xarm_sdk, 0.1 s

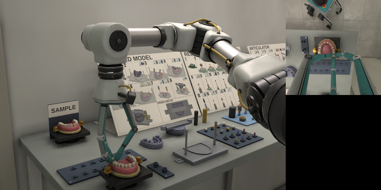R 420 -346 73, 0 1 -100, 100 7 0, 6, tips 0 -10 199, 9 6 199, -6 4 198. Base. Camera 390 366 417, -6 -97 -25, -100 6 1
arm.set_servo_cartesian([419.6, -345.7, 73.2, 179.9, -0.7, 94.2])
arm.set_gripper_position(30)
arm.move_thumb(0.0, -10.3, 199.0)
arm.move_index(9.4, 5.5, 199.3)
arm.move_middle(-6.2, 3.8, 198.1)
base.move(0.0, 0.0, 0.0)

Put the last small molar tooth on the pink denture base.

arm.set_servo_cartesian([419.5, -346.8, 70.8, 179.9, -0.7, 94.2])
arm.set_gripper_position(0)
arm.move_thumb(0.0, -8.1, 198.9)
arm.move_index(5.5, 1.7, 197.5)
arm.move_middle(-4.6, 3.1, 197.5)
base.move(0.0, -0.1, 0.0)
